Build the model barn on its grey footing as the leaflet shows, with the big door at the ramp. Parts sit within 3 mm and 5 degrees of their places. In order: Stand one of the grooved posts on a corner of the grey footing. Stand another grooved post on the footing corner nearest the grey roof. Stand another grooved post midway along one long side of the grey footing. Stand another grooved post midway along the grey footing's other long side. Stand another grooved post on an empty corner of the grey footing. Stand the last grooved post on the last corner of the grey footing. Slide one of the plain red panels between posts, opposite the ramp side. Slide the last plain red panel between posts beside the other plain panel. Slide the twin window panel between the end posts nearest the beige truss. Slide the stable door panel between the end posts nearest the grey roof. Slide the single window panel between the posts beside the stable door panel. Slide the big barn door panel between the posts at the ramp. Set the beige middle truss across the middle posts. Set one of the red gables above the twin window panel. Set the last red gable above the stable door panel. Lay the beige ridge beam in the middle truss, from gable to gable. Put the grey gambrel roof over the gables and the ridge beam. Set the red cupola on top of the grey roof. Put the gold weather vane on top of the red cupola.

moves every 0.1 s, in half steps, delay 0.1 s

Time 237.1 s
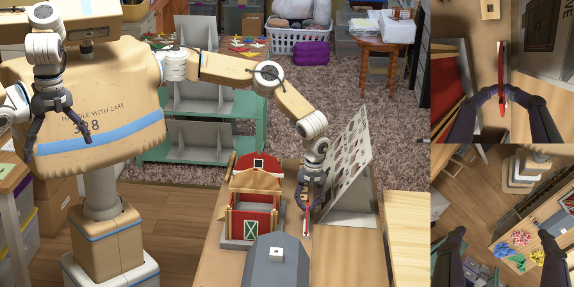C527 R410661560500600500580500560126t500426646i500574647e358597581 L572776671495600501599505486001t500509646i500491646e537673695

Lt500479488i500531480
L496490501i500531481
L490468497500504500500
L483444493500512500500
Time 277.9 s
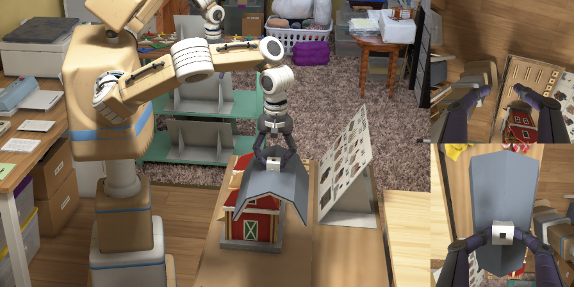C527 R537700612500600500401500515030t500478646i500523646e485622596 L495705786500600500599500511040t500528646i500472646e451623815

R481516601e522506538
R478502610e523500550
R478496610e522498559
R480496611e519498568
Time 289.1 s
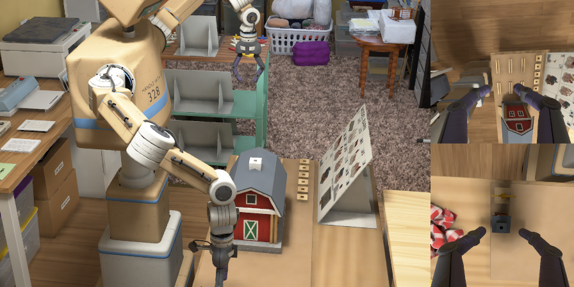C527 R502774573500600502515498599056t500464646i500536647e459668577 L527705777500600500599500484040t500528646i500472646e491623817

R496540501t500505500i500495500
R498536501t500505500i500495500
R498530501t500505500i500495500
R496518501t500505500i500495500
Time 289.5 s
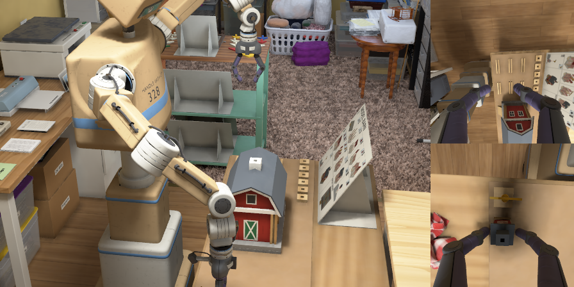C527 R501784572499600502515498599043t500471646i500530647e462675580 L527705777500600500599500484040t500528646i500472646e491623817

Rt500505500i500495500
Rt500505500i500495500
Rt500505500i500495500
Rt500505500i500495500
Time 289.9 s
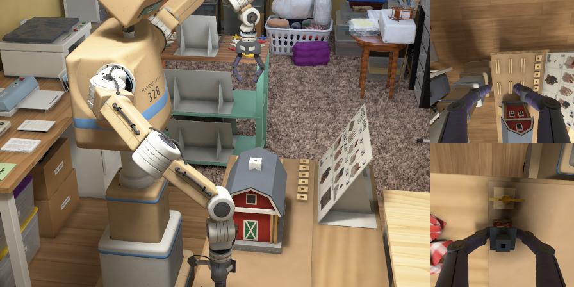C527 R501785572500600502515498599031t500477646i500524647e462676580 L527705777500600500599500484040t500528646i500472646e491623817

Rt500501500i500498500
Rt500508497i500487496
Rt500517493i500474489
Rt500524489i500465483
Ri500467484
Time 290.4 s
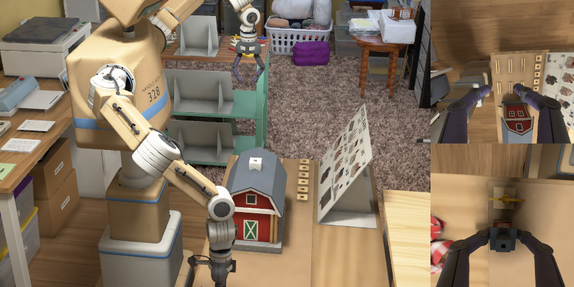C527 R501785572500600502515498599026t500479645i500522646e462676580 L527705777500600500599500484040t500528646i500472646e491623817

Ri500466484
R499492504
R499476504
R499456504
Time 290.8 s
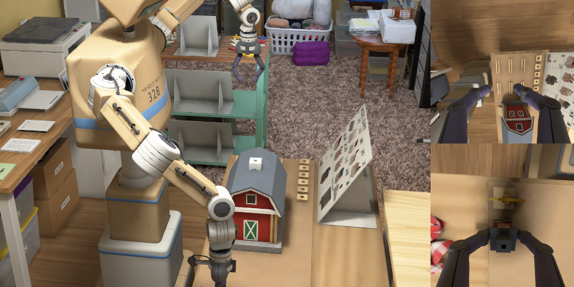C527 R501784572500600502515498599026t500480645i500522646e462676580 L527705777500600500599500484040t500528646i500472646e491623817

R500440506
R500434515
R505430526
R510426543e504456499
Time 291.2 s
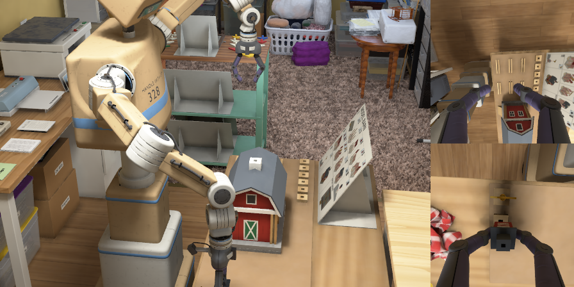C527 R502773574500600501515499599026t500480645i500522646e458669576 L527705777500600500599500484040t500528646i500472646e491623817

R516428559e515458506
R518430572e520470510
R520432579e526472516
R520432581
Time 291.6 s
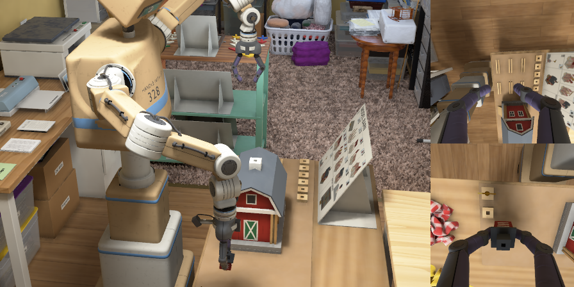C527 R505758586500600501515499599026t500480645i500522646e459661576 L527705777500600500599500484040t500528646i500472646e492622817

R520432581
R520432579e539464530
R520432579e542448540
R520432581e543442546
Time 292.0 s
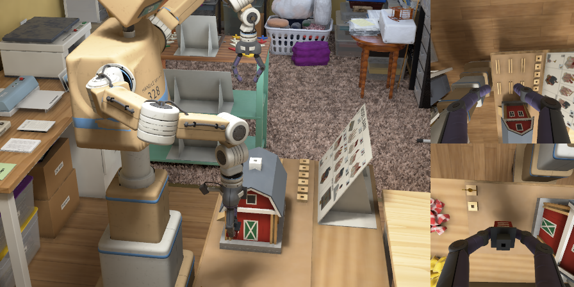C527 R511742605500600501515499599026t500480645i500522646e467650583 L527705777500600500599500484040t500528646i500472646e492623817

R519432578e538448547
R520432579e537448553
R520438579e536448561
R521446583
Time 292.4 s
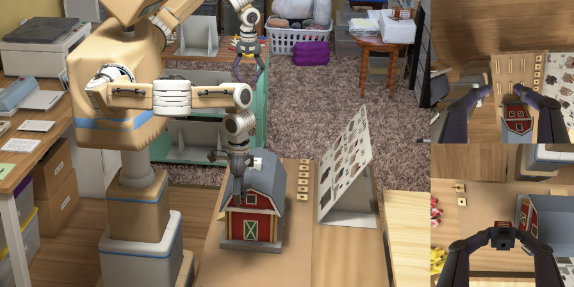C527 R515729620500600501515499599026t500480645i500522646e473641591 L527705777500600500599500484040t500528646i500472646e491622817

R525456593e539466572
R525468597e539470580
R525478597e540480585
R525486599
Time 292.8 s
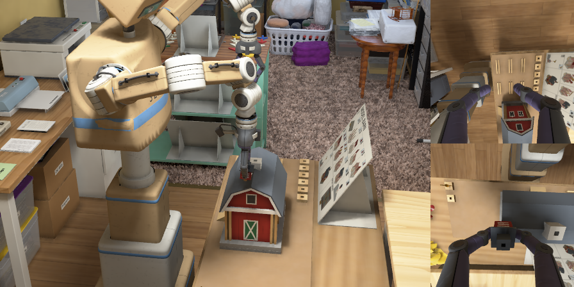C527 R521720642500600501515499599026t500480645i500522646e483632610 L527705778500600500599500484040t500528646i500472646e491622817

R525492597
R524496595
R520498575
R511500549501498498500
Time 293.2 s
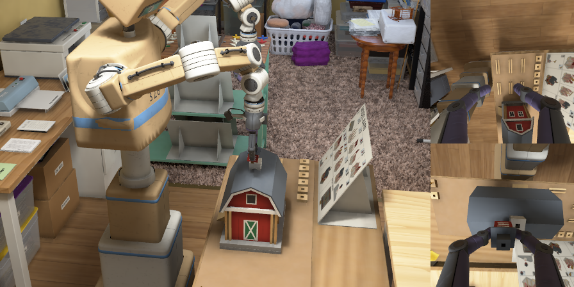C527 R527719661499600501515499599026t500480645i500522646e488632625 L527705778500600500599500484040t500528646i500472646e491622817

R503504524
R498506506
R497506497
R497504497
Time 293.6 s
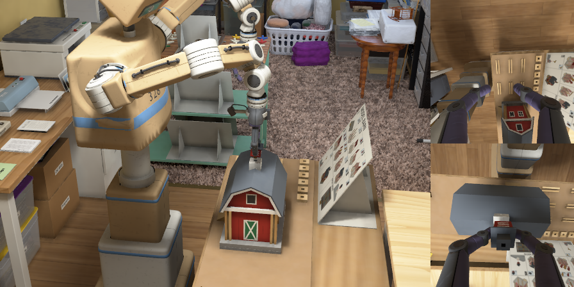C527 R529720668500600501514499599026t500480645i500522646e490634631 L527705778500600500599500484040t500528646i500472646e491622817

hold
hold
hold
hold
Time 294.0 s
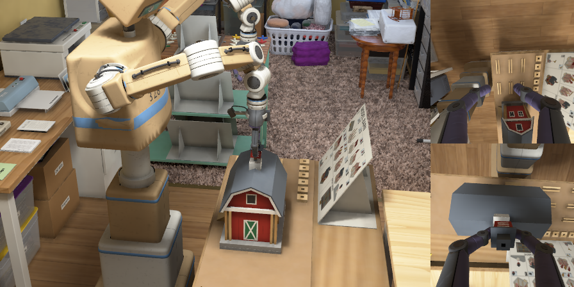C527 R529721668500600501514499599026t500480645i500522646e490634631 L527705778500600500599500484040t500528646i500472646e491622817

hold
hold
R497498497
R495498494
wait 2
R497496497
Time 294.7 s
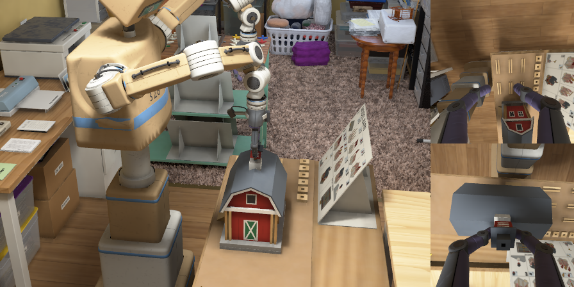C527 R528721667500600501514499599026t500480645i500522646e490634630 L527705778500600500599500484040t500528646i500472646e491622817

R495490496501500496500
R495486496500502492500
R493488496500502487500
R492494498500502487500
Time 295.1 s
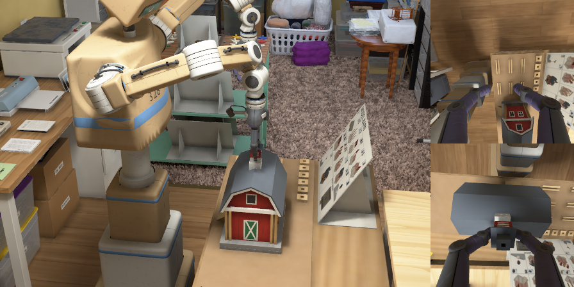C527 R528719667503600502514498599026t500480645i500522646e489633629 L527705778500600500599500484040t500528646i500472646e491622817

hold
R496498499501500498500
hold
hold
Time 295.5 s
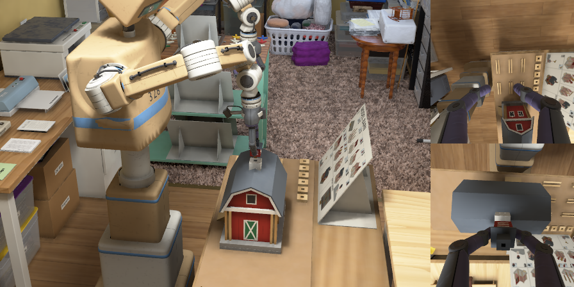C527 R528719667508600501515497599026t500480645i500522646e489633626 L527705778500600500599500484040t500528646i500472646e491622817

hold
R495502496501500498500
R497506497
R496508499
R496510499
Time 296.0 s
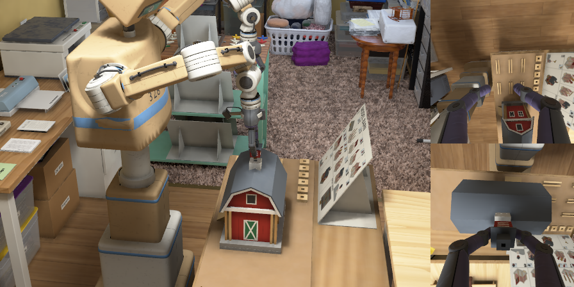C527 R528720667509600502515497599026t500480645i500522646e489633626 L527705778500600500599500484040t500528646i500472646e491622817

R496512499
R497510497
R497506497
hold
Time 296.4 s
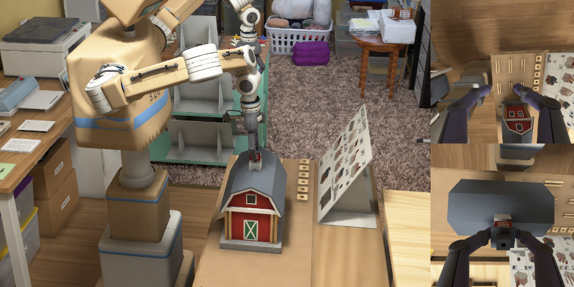C527 R528723667509600502515497599026t500480645i500522646e489635626 L527705778500600500599500484040t500528646i500472646e491622817

hold
hold
R496504499
R496510499
R496508499
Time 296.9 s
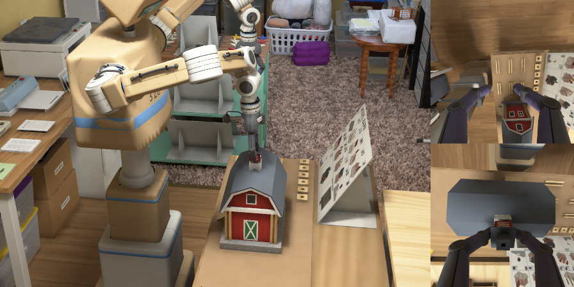C527 R528724667509600502515497599026t500480645i500522646e490636626 L527705778500600500599500484040t500528646i500472646e491622817

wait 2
Rt500512496i500482494
Rt500501500i500499500
Rt500498500i500502500
Rt500496500i500504500
Rt500494500i500505500
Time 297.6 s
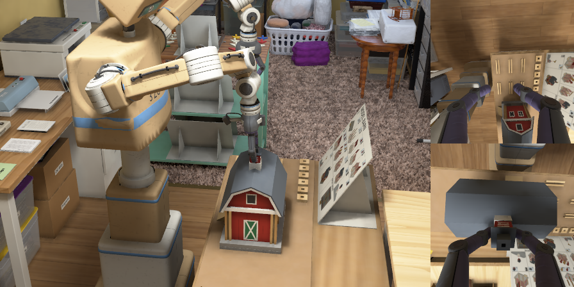C527 R528725667509600502515497599029t500478646i500524646e490636626 L527705778500600500599500484040t500528646i500472646e491622817

Rt500493500i500505500
Ri500503500
Rt500498500
hold
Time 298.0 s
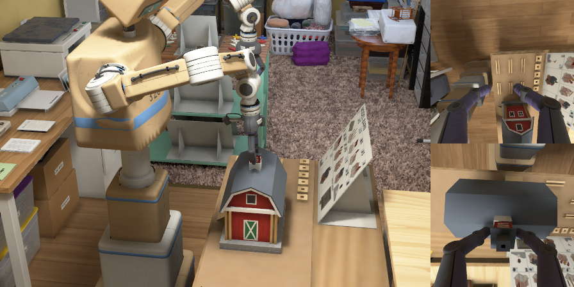C527 R528725667509600502515497599042t500471645i500529646e490636626 L527705778500600500599500484040t500528646i500472646e491622817

hold
R499498498
hold
R496486499e496488507
R496464499
R497448497
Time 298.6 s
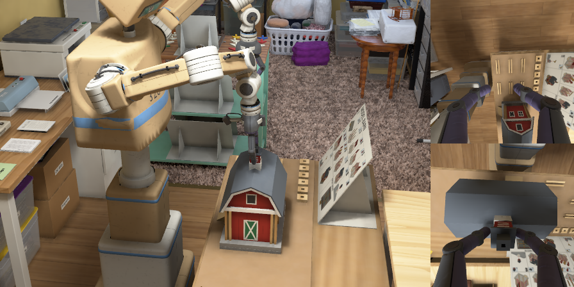C527 R528723667509600502515497599042t500471645i500529646e489634626 L527705778500600500599500484040t500528646i500472646e491623817

R497442497
R497438497
R496438493500498500500e481458509
R488454476500492500500e475458493
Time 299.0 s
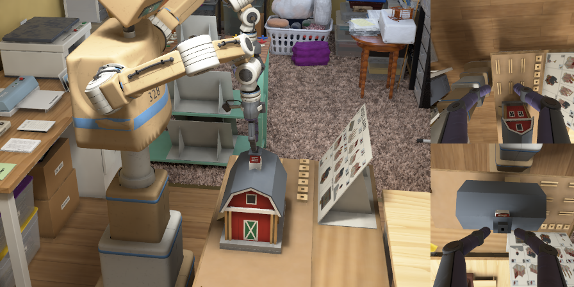C527 R528712667509600502515497599042t500471645i500529646e486628626 L527705778500600500599500484040t500528646i500472646e491623817

R474488448499484502500
R465522427499478502500
R464548418499474502500
R464560418499474504500 L497496497
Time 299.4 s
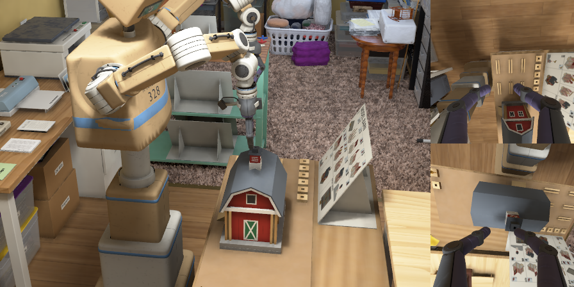C527 R524709657509600502504497600042t500471645i500529646e481624617 L527705778500600500599500484040t500528646i500472646e491623817

R463562420499474504500
R459564419499472502500
R461560420499474502500
R462562418499474502500
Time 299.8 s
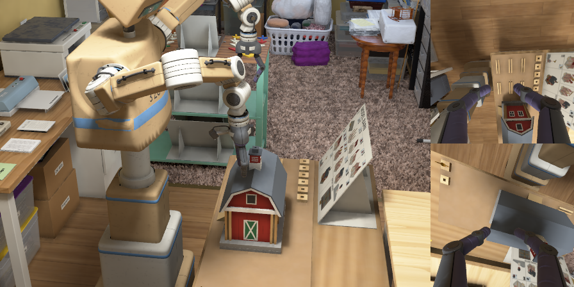C527 R516723640506600504484497599042t500471645i500529646e477631601 L527705778500600500599500484040t500528646i500472646e491623817

R463562420499474502500
R464562418499474504500e468560440
R462562418497474503500e465564444
R461560420498474501500e458558450
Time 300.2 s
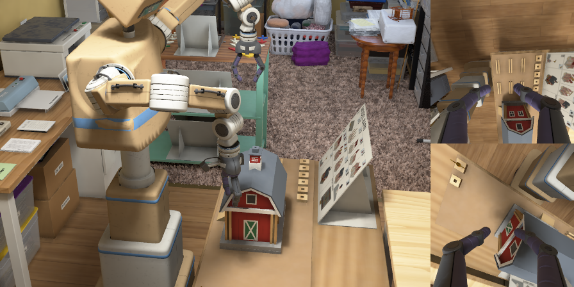C527 R508737622503600505464496593042t500471645i500529646e470642587 L527704778500600500599500484040t500528646i500472646e491623817

R461562420498472501500e457554456
R463562420498474501500e460552465
R465560421498474501500e462548472
R463562420498474501500e462548474
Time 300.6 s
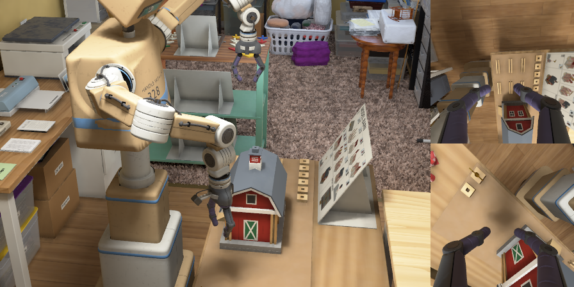C527 R500751604501600504447497585042t500471645i500529646e460654577 L526704777500600500599500484040t500528646i500472646e491623817

R463560422498474499500e464538479
R464560423498474499500e469538487
R465560421496472499500e474534490
R469552430496476499500e483524495
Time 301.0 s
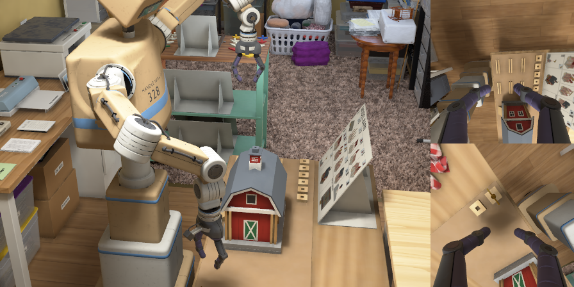C527 R493765587499600504431496572042t500471645i500529646e451663573 L526704777500600500599500484040t500528646i500472646e491623817

R475538449498482499500e494518498
R484520470498490499500
R493506489498496499500
hold
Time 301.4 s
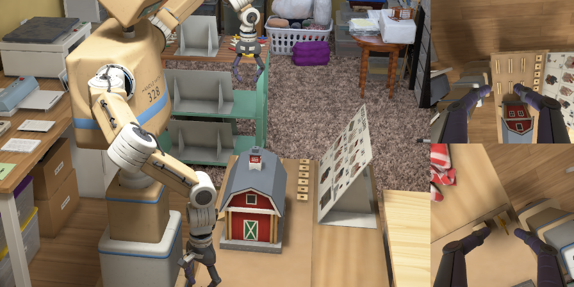C527 R487775575498600502422497562042t500471645i500529646e449667572 L527704777500600500599500484040t500528646i500472646e491623817

R499496504
hold
hold
hold
R500496506
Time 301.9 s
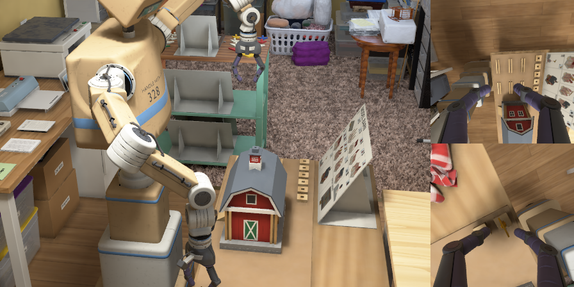C527 R487775574498600502422497562042t500471645i500529646e448667572 L527704777500600500599500484040t500528646i500472646e491623817

hold
hold
R499496504
hold
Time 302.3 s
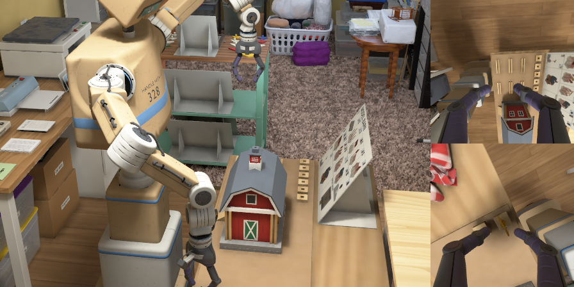C527 R488775575498600502422497562042t500471645i500529646e449667572 L527704777500600500599500484040t500528646i500472646e491623817

hold
R495514503494500500500t500504500i500495500
R493532504489500501500e514528508
R493538504t500504500
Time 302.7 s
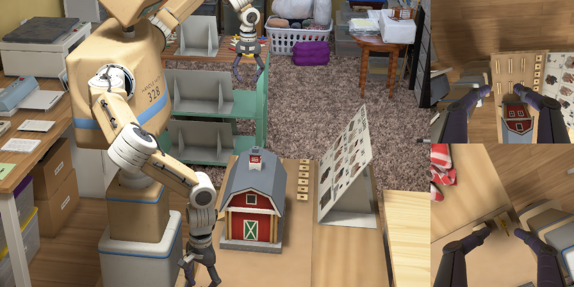C527 R487776575498600500422498562040t500472645i500528646e449668572 L526704777500600500599500484040t500528646i500472646e491623817

R495532503t500504500i500495500
R498518501
Rt500504500i500495500
Rt500504500i500495500
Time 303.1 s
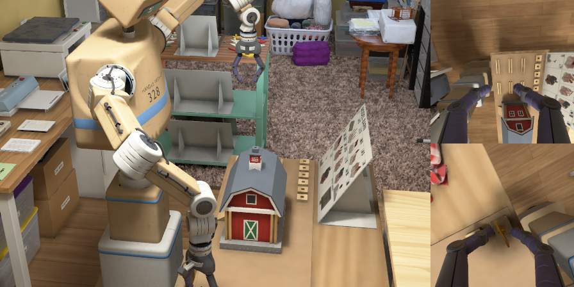C527 R487784575497600497422500562028t500477645i500522646e451673574 L527704777500600500599500484040t500528646i500472646e491623817

hold
Rt500504500i500495500
Ri500495500
Rt500503500i500495500
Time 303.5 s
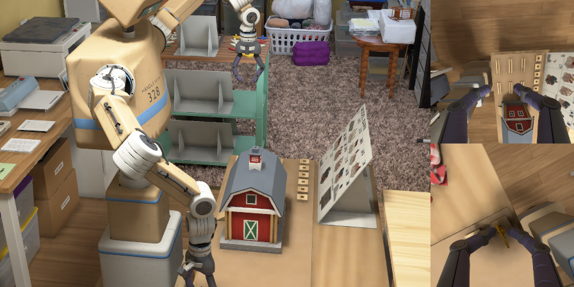C527 R487784575497600497422500562020t500481645i500517646e451673573 L526704777500600500599500484040t500528646i500472646e491623817

Rt500504501i500495500
Ri500495500
Rt500504500i500495500
Rt500504498i500493497
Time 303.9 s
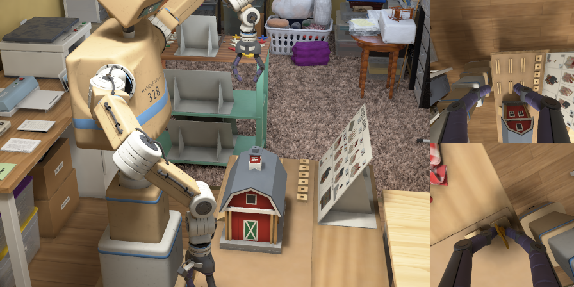C527 R487784575497600497422500562011t500485646i500512647e451673573 L527704777500600500599500484040t500528646i500472646e491623817

Rt500513494i500481490
Rt500521489i500470482
Rt500523488i500469481
Ri500469481
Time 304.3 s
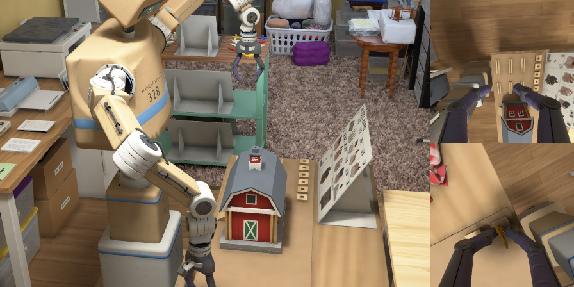C527 R487784575497600497422500562007t500487646i500510646e451673573 L527704777500600500599500484040t500528646i500472646e491623817

R499494502
R499476502
R498454501
R498438506
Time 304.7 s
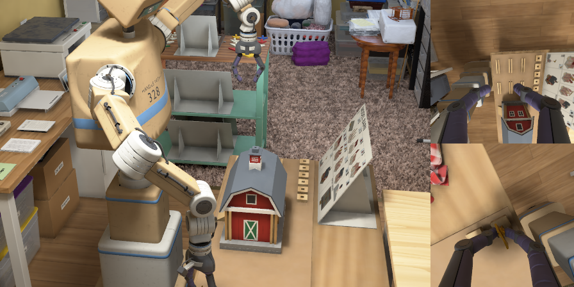C527 R487782575498600497422500562006t500487645i500510646e451672573 L527704777500600500599500484040t500528646i500472646e491623817

R502434513
R509428526
R517426541
R526426560502500501500
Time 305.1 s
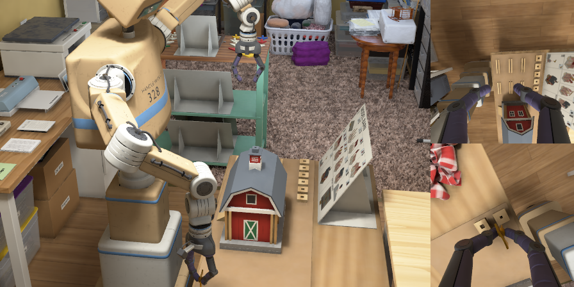C527 R488768578498600497422500562006t500487645i500510646e447666571 L526704777500600500599500484040t500528646i500472646e491623817

R532432574e541466516
R534434581504500501500e551464524
R536434584e555466527
R535434585e557462532
